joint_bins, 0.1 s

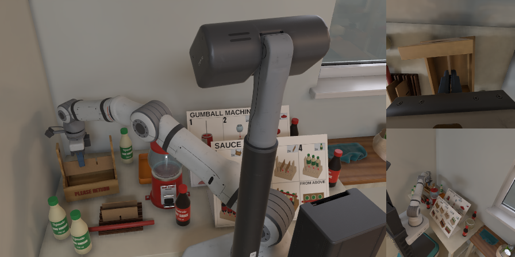R joints -35 61 48 0 71 -49, 661 415 124, -1 0 -100, 99 -12 -1, 3. Torso joints 466. Base. Camera -440 413 943, 78 -32 -54, -37 -93 1

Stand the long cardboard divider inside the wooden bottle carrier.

128 128 130 127 126 127 0 128 128 128 128
